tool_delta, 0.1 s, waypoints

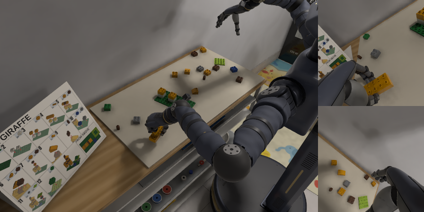R 346 591 1161, 0 100 0, -71 0 70, 96, tips 15 -12 123, 21 106 124, 4 106 125, -13 107 122, -28 104 102. L -4 829 695, 0 100 -1, 88 0 -47, 25, tips 15 -26 124, 24 -66 126, 7 -67 125, -10 -40 59, -21 -40 54. Camera 889, 0 70 72, 100 0 0

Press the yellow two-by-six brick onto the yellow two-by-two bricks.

R500500500 L585471470501500561486t504465485i497520493m498516493r499499498l500499498
